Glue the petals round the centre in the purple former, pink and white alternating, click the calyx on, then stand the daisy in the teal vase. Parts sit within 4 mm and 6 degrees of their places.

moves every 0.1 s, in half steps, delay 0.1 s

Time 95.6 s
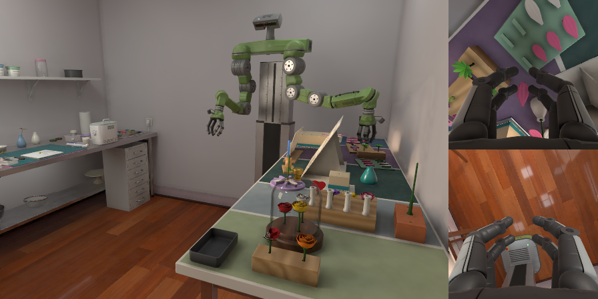C513 R484580732480593469429508570031t518476646i518523647m482523647r482477647e537546813 L701575662506600506412508452016t518516646i518484646m482483647r482517647e645523715

L472424512510590494500e475494508
L472426512510588494500
Re500502500 L472424512509588492500e473486517
Re500504500 L472424512507590489500e469480526
L473424514504590488500m500508497r500493497e471484529
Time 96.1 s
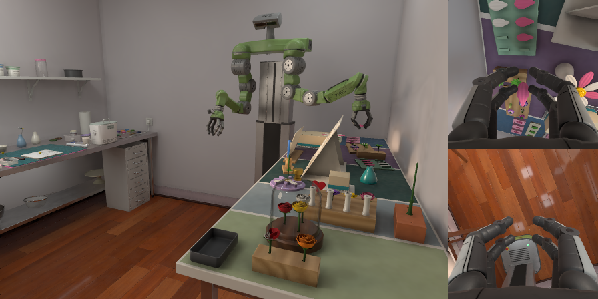C513 R484580732480593469429508570031t518476646i518523647m482523647r482477647e537545813 L694555665519598505407516534016t518516646i518484646m482483647r482517647e637521719

L473424514503588489500e479494527
L476424514500588488500e482498525
L476426514500586488500r500493498
L478434513498578489500
L483446510496566493500r500492498
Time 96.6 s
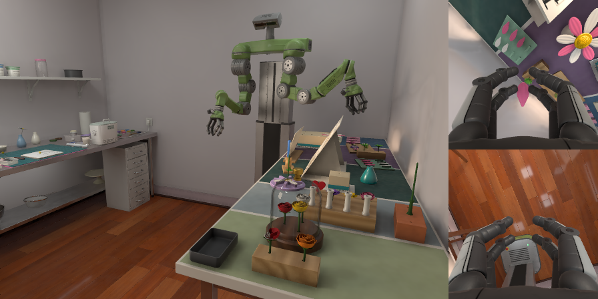C513 R484580732480593469429508570031t518476646i518523647m482523647r482477647e537546813 L687535668528595486465524591016t518516646i518484646m482483647r482517647e631519727

L488460507497548495500
L491472505498532497500
L495484503499518498500m500508497e503496501
L498494504r500491497e503500498
Le502500499
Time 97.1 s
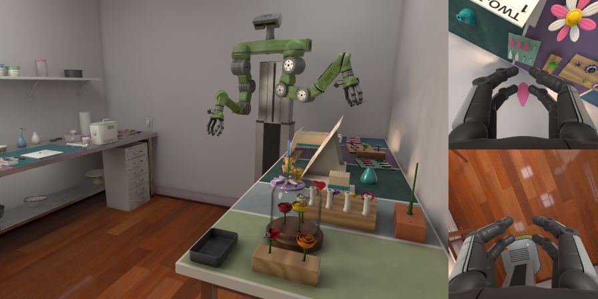C513 R484580732480593469429508570031t518476646i518523647m482523647r482477647e537546813 L684525669524593472506527596016t518516646i518484646m482484646r482517647e631517730

hold
hold
Lm500509498r500490497 B502500500
B507499498
B514497496
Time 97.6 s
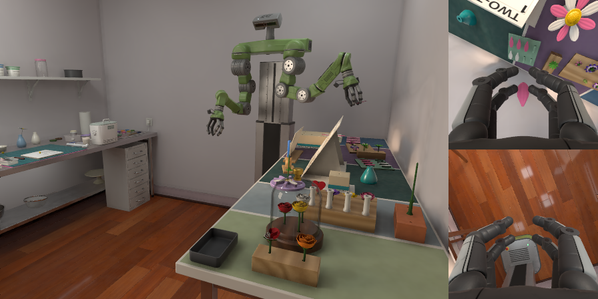C513 R484580732480593469429508570031t518476646i518523647m482523647r482477647e536546813 L684525669524593473506527596016t518516646i518484646m482483647r482517647e631517729

B522495494
B530494492
B537493490
L492498495m500510496 B543492488
B547490487
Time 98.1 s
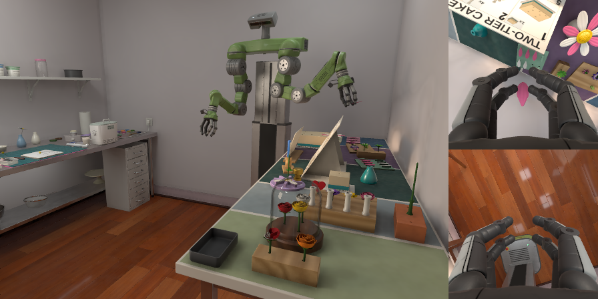C513 R471580724479593469431508572031t518476646i518523647m482523647r482477647e528546804 L669525655523593472509527596016t518516646i518484646m482483647r482517647e619517719

Lr500490496 B552489486
B556489485
B558488484
Lm500510496 B559487483
B560487483
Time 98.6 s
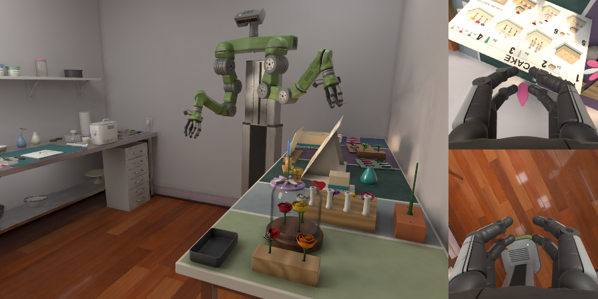C513 R446580709477593471435508576031t518476646i518523647m482523647r482477647e507546787 L639525629522593471514527595016t518516646i518484646m482483647r482516647e594517696

Lr500489496 B560488483
B558489484
Lm500511496 B555489485
B552489486
B547490487
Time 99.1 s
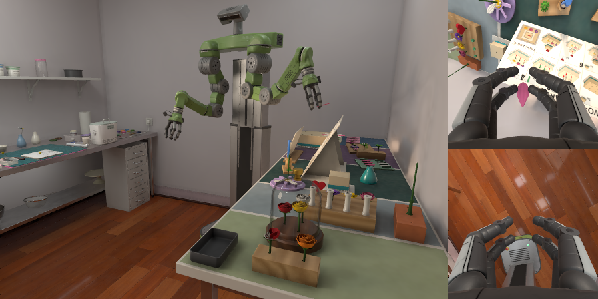C513 R418580695475593472440508579031t518476646i518523647m482523647r482477647e484546769 L606525603520593470520526594016t518516646i518484646m482483647r482516647e565517673

B542492488
B536493490
B529494492
B522495494
B515497496
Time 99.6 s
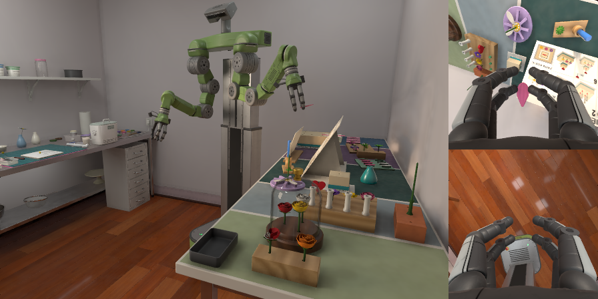C513 R399580687474593473443508582031t518476646i518523647m482523647r482477647e467546758 L583525588519593469524526594016t518516646i518484646m482483647r482516647e544517658

Lm500512496
hold
hold
Lr500488496
hold
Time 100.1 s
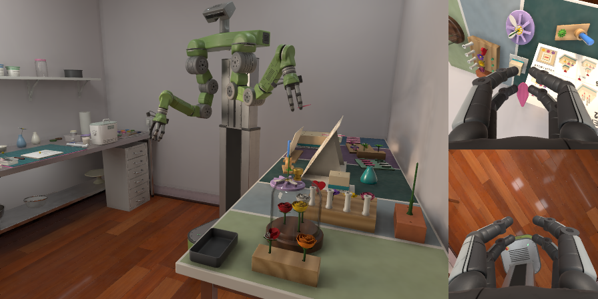C513 R398579687474593473443508582031t518476646i518523647m482523647r482477647e465546756 L582525586518593469524527593016t518516646i518484646m482483647r482516647e541517656

hold
hold
hold
hold
hold
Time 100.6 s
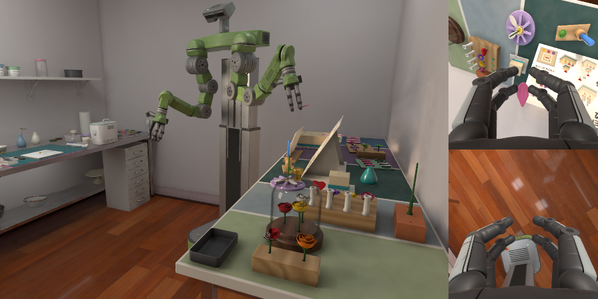C513 R397580686474593473443508582031t518476646i518523647m482523647r482477647e464546756 L581525586519593469524527593016t518516646i518484646m482483647r482516647e541517656

L500508504501508502500
L499522503504516502500
L498542501507532503500m500513495
L497562502509548504500
L496586500513564506500e509526504
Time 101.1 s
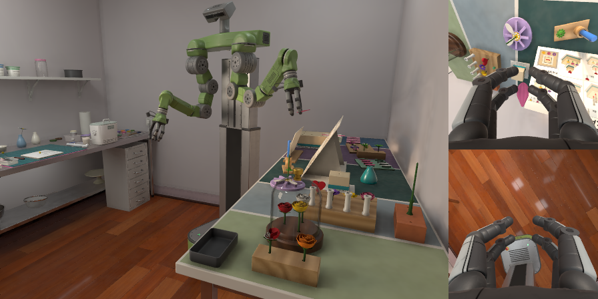C513 R397580686474593473443508582031t518476646i518523647m482523647r482477647e464546756 L581532586511595469540524588016t518516646i518484646m482484647r482517647e541519656

L499602498516574504500r500487496e509518499
L498610497519582500500m500513496e509514492
L498612497520586498500e509518483
L498614492519586496500
L497614490516586492500
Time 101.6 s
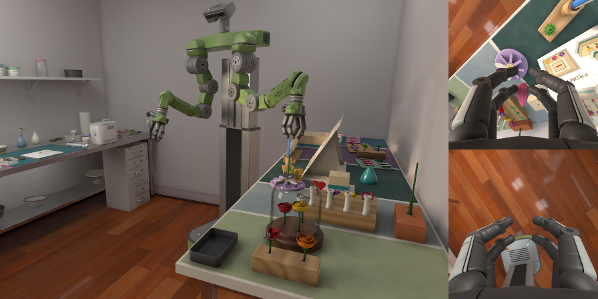C513 R397580686474593473443508582031t518476646i518523647m482523647r482477647e464546756 L580561585492599486590513542016t518516646i518484646m482484647r482516647e544525654

L496612489514584489500
L496608489512582486500
L496590489510570485500m500513495r500487495
L497572490506556487500
L497548495504540491500
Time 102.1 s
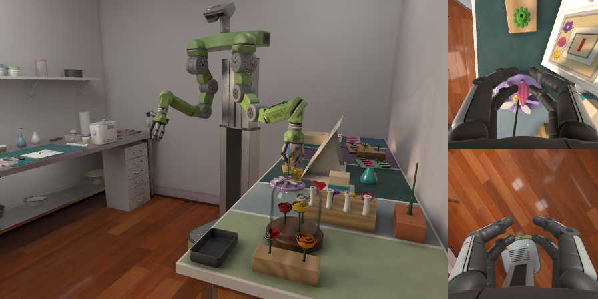C513 R397580686474593473443508582031t518476646i518523647m482523647r482477647e464546756 L579589582498600504596503473016t518516646i518484646m482484647r482517647e545537647

L499528498500524493500
L500510500500512496500
hold
L499498503
hold
hold
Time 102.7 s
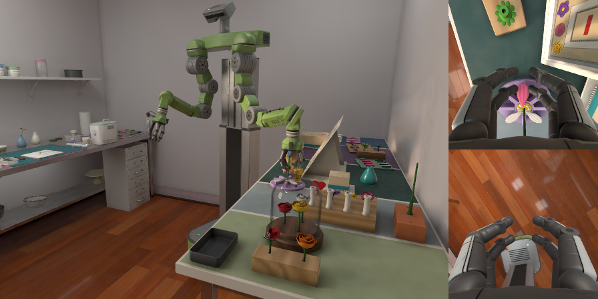C513 R397580686474593473443508582031t518476646i518523647m482523647r482477647e464546756 L579595581502600506591500458016t518516646i518484646m482484647r482516647e543541646

L499500498r500486494
L497504495498498501500m500514494
L496510489
L495512484497498499500
L495514484497498499500
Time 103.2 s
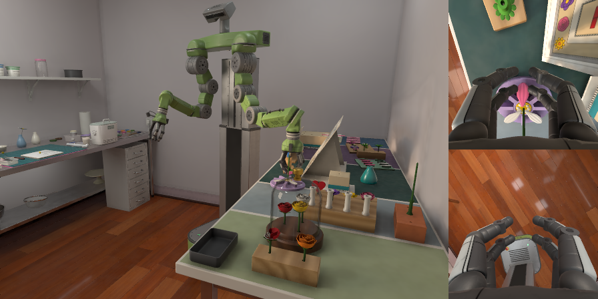C513 R397580686474593473443508582031t518476646i518523647m482523647r482477647e464546756 L578597579502600505591500459016t518516646i518484646m482484647r482516646e544541645

L496514489
L497510495500498500500
L497504499
hold
L499498503t500503500i500496500m500510495r500490495
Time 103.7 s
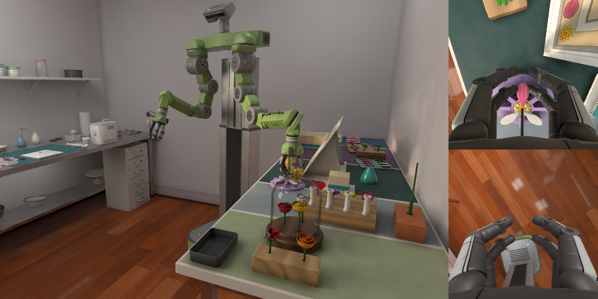C513 R397580686474593473443508582031t518476646i518523647m482523647r482477647e464546756 L577600576502600505592500460016t518516646i518484646m482484646r482516646e544540643

Lt500507500i500492500m500506496r500495496
Lm500504496r500496496
Lm500503497r500497497
Lm500502498r500498498
Lm500501499r500499499
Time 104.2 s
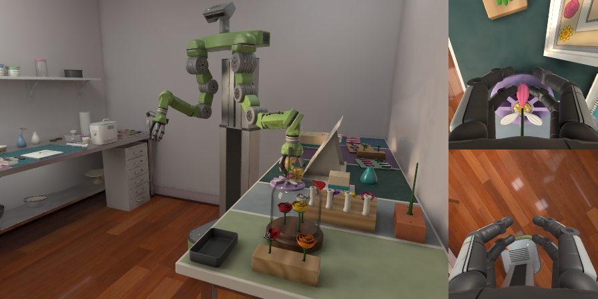C513 R397580686474593473443508582031t518476646i518523647m482523647r482477647e464546756 L577600576502600505592500460030t518523646i518477646m482483644r482517644e544541643

Lm500501500r500499500
Lm500499500r500500501
Lm500498501r500501501
Lm500498501r500502501
Lm500496502r500503501
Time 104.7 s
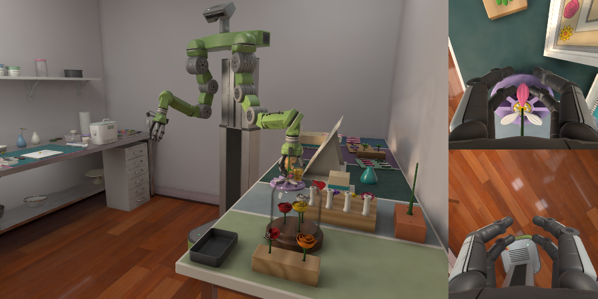C513 R397580686474593473443508582031t518476646i518523647m482523647r482477647e464546756 L577600576502600505592500460031t518523646i518477646m482481645r482519645e544541643

Lt500503500i500497500m500493501r500507501
Lm500494501r500507501
Lr500505501
Lt500501500
hold
hold
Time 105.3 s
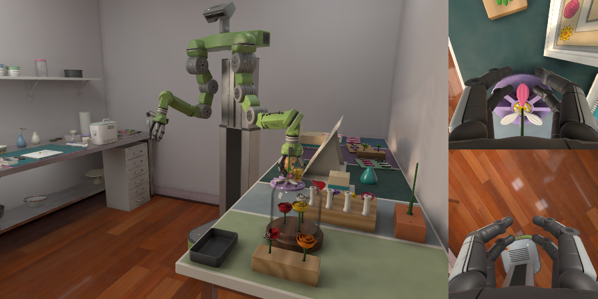C513 R397580686474593473443508582031t518476646i518523647m482523647r482477647e464546756 L577600576502600505592500460036t518526646i518474646m482474646r482526646e544541643

L499494503
L500488504
L500484504
L502478503498496501500t500498500i500502500m500502500r500497500
L502464503498484504500t500496500i500504500m500504500r500495500
L502448503499470505500t500496500r500496500
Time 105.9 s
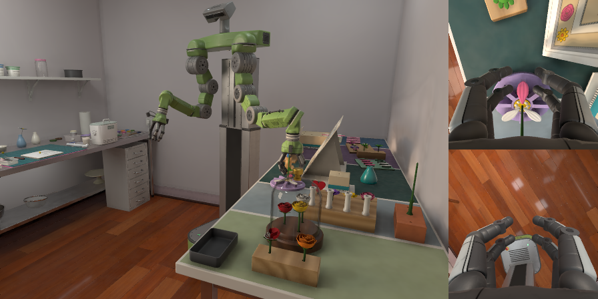C513 R397580686474593473443508582031t518476646i518523647m482523647r482477647e464546756 L578597577502600504592500461036t518526646i518474646m482474646r482526647e544540644

L503432501498454508500t500495499i500507499m500507499r500493498
L504420500496438512500t500483494i500524491m500524491r500475490
L504404500492426514500t500496499i500505499m500505499r500494499
L504392500489416513500t500505502i500494502m500493502r500507503
L502388499487412513500
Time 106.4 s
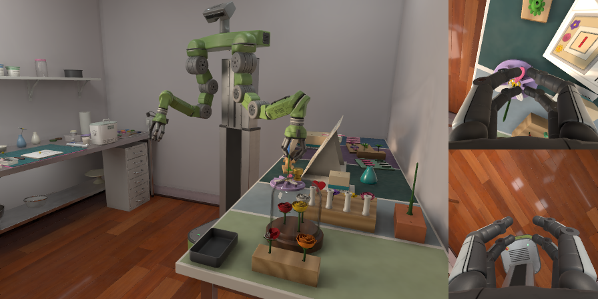C513 R397580686474593473443508582031t518476646i518523647m482523647r482477647e464546756 L578578576493600499599508508005t518512643i518491642m482492642r482508641e547532643

L502388499486410511500
L503388501484410508500i500497501m500497501
L503388501483412506500e489464521
L502392499483414503500
L499398498484418500500
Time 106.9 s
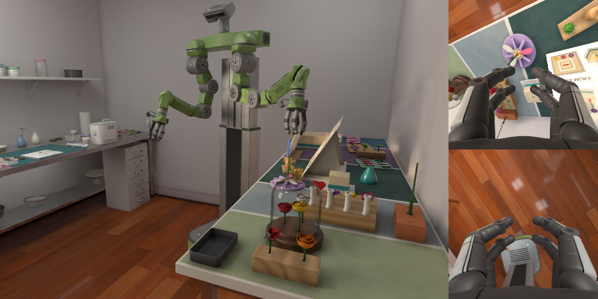C513 R397580686474593473443508582031t518476646i518523647m482523647r482477647e464546756 L579548575495597476561522576027t518521647i518479646m482478646r482521647e546519649

L499410498485428498500e486478499
Re499504498 L499428498489444497500e493492488
L499452498493462497500e494494487
L500470500496476498500e495492491
L501488502497488499500e498496497
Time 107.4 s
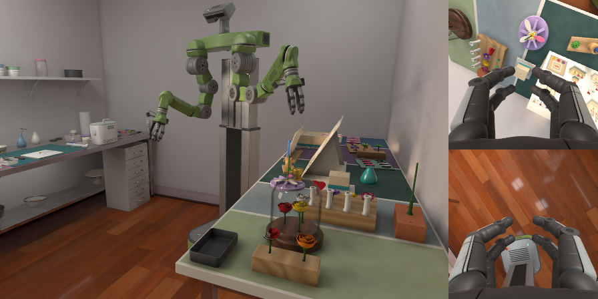C513 R397580686474593473443508582031t518476646i518523647m482523647r482477647e464546755 L579526574514593467509532594027t518522647i518478647m482478647r482521647e543514649

Le499500498
L499498503
hold
hold
B495501501
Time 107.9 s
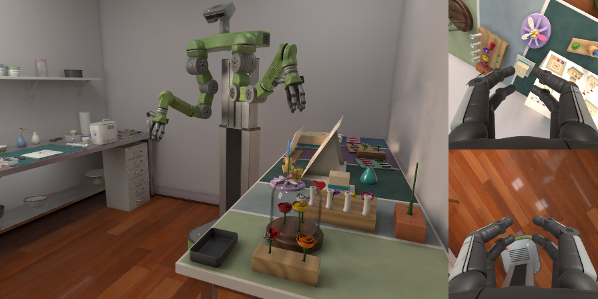C513 R397580686474593473443508582031t518476646i518523647m482523647r482477647e464546755 L580525574516593467504533594027t518522647i518478647m482478647r482521647e542513649

B487503503
B478504505
B469506508
B460508510
B453509511
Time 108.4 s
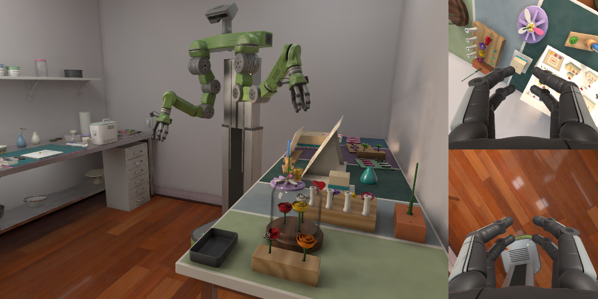C513 R404580689475593473442508581031t518476646i518523647m482523647r482477647e471546760 L588525579517593468503532595027t518522647i518478647m482478647r482521647e551513655

B447510513
B442511514
B439511515
B436512516
B434512516
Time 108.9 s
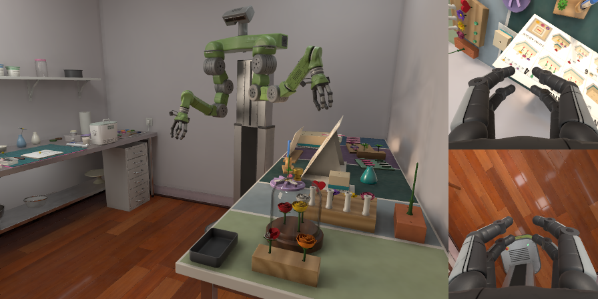C513 R431580702476593472438508578031t518476646i518523647m482523647r482477647e494546776 L620525601518593468498533595027t518522647i518478647m482478647r482521647e578513674

B435512516
B436512516
L498498504 B439512515
B443511514
B449509512
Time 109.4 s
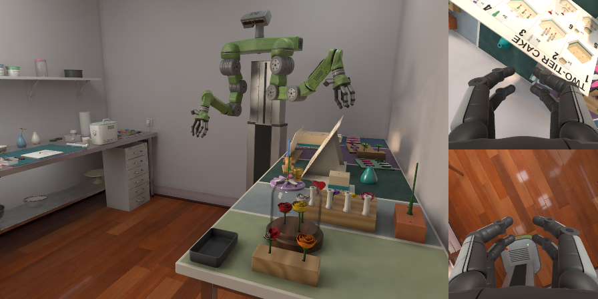C513 R462580719477593470434508574031t518476646i518523647m482523647r482477647e520546796 L657525630520593469493533594027t518522647i518478647m482478647r482521647e610513700

B455508511
B461507509
B469506508
B479504505
B488503503
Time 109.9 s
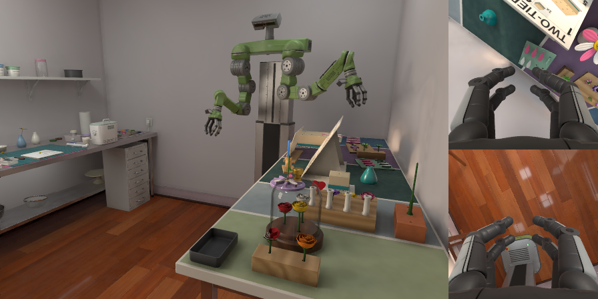C513 R482579732479593469431508572031t518476646i518523647m482523647r482477647e536546810 L680524651521593470489533594027t518522647i518478647m482478647r482521647e630513718

hold
hold
hold
hold
hold
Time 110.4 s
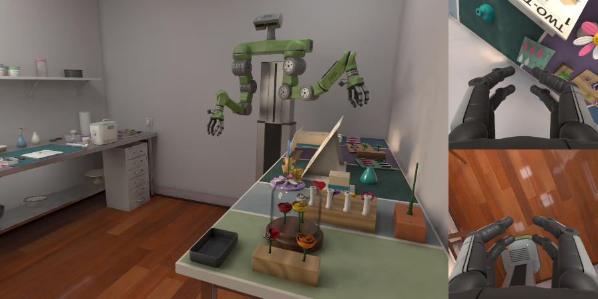C513 R484580732479593469430508571031t518476646i518523647m482523647r482477647e538546812 L682525652521593470489533594027t518522647i518478647m482478647r482521647e633513720

hold
L503504505500494500500t500498499i500502499m500502499r500497499
L502512499501484502500t500493498i500510497m500510497r500489497
L503526493502470503500t500497499i500504499m500504499r500495499
L507540489505454504500t500492497i500512496m500512496r500488496e500510484
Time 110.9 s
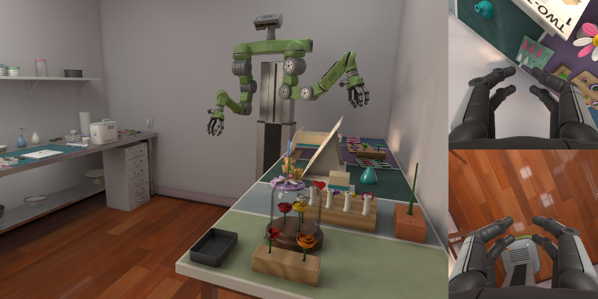C513 R484580733479593469430508571031t518476646i518523647m482523647r482477647e538546812 L683526652522593472483532593022t518519646i518481646m482481646r482518646e633514720

L513554487505438509500t500503502i500495502m500496502r500506502e502508476
L518564487504426511500t500504502i500494502r500507502e507504473
L523572488503416512500e514502468
L526574489502414511500e518498468
L527576491499414510500t500501500
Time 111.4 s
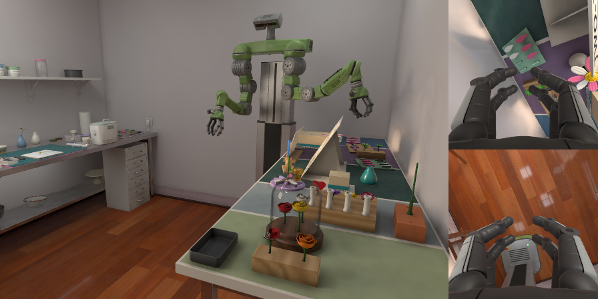C513 R484580733479593469430508571031t518476646i518523647m482523647r482477647e538546812 L687542649525596491430524568022t518519647i518481646m482481646r482519646e635515713

L528576492497412511500m500499500
L530576496495412510500
L531574497492412510500
L529574501489414509500
L530574503488414507500
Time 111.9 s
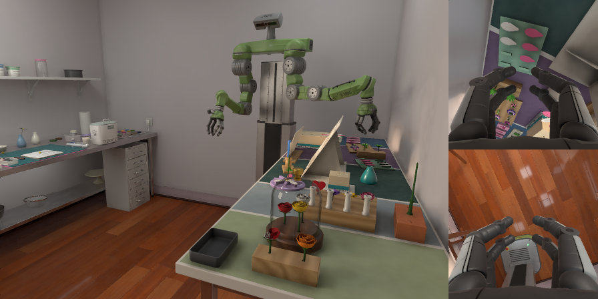C513 R484580733479593469430508571031t518476646i518523647m482523647r482477647e538546812 L695563647515599507401515494024t518520647i518480646m482480647r482520647e642513706

L530574507487414506500
L528574508486412504500e526518501
L525574511486416504500e520524506
Re499504498 L523570512487420501500e515524510
L518556510487432498500
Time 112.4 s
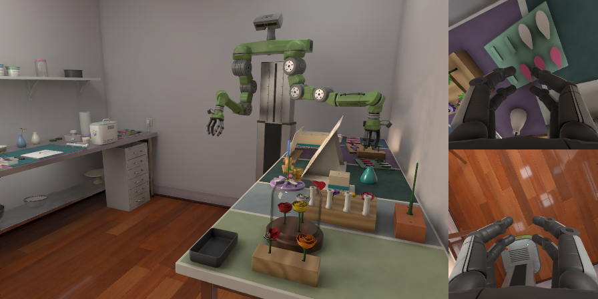C513 R484580733479593469430508571031t518476646i518523647m482523647r482477647e538547812 L702584648504600504436506423024t518520647i518480646m482480647r482520647e650515704

L512544509491446496500
L507530508493462497500
L503518505495478499500
L500508504497490499500
hold
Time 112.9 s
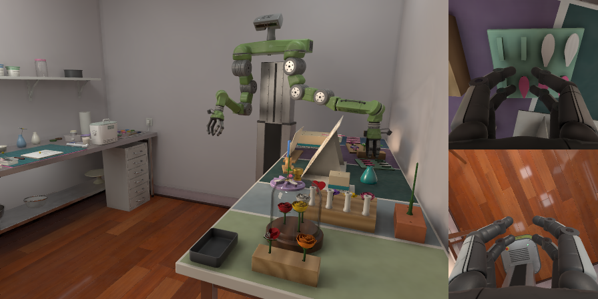C513 R484580733479593469430508571031t518476646i518523647m482523647r482477647e538547812 L706595649505600498477500403024t518520647i518480646m482480647r482520647e651519706

hold
L498504501
L498512501
L498520501500498500500
L498524501
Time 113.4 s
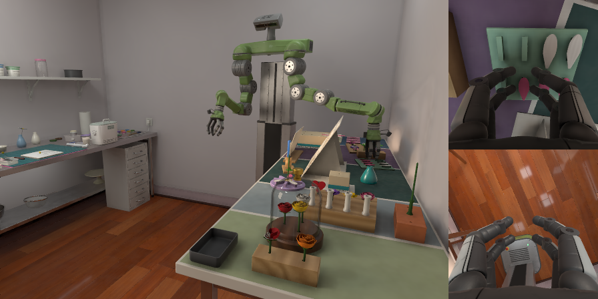C513 R484580733479593469430508571031t518476646i518523647m482523647r482477647e538547812 L706597649505600498478500402024t518520647i518480646m482480647r482520647e651520706

L497518499
L498510501
L499504503
hold
L499498503
